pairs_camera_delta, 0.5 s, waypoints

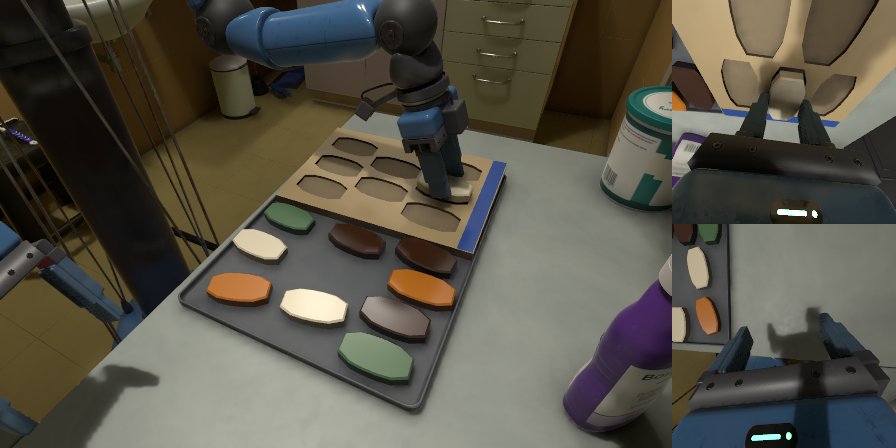R -231 116 353, 50 72 48, -28 66 -70, 94. L 164 -66 614, 36 78 51, 52 -62 58, 43. Base. Camera 417, -6 -74 -67

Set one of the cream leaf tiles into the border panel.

R: position x=+0 y=+0 z=+0 | L: position x=+1 y=+7 z=+6 grip=+15 | base forward=+0 left=+0 turn_left=+0.0
